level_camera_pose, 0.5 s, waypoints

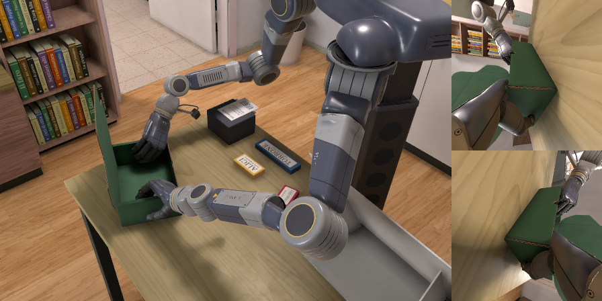R -262 881 1002, -67 74 -5, 18 9 -98, 5, tips 13 38 123, 21 58 124, 4 58 124, -12 59 121, -27 57 109. L -212 871 776, -68 73 -4, 25 18 -95, 5, tips 15 -27 123, 21 -46 124, 4 -49 125, -12 -59 121, -29 -53 110. Base. Camera 903, -1 65 76, 100 1 0
R434720500433574495518509402005t500500500i500500500m500500500r500500500l500500500 L447718444432573496525518405005t500500500i500500500m500500500r500500500l500500500 B500500500

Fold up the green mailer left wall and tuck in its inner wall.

R434723501431572492520508402000t504512496i499494498m500497499 L446723441430571492527516405000t501495499i499504498m500503499r500501500l501503499
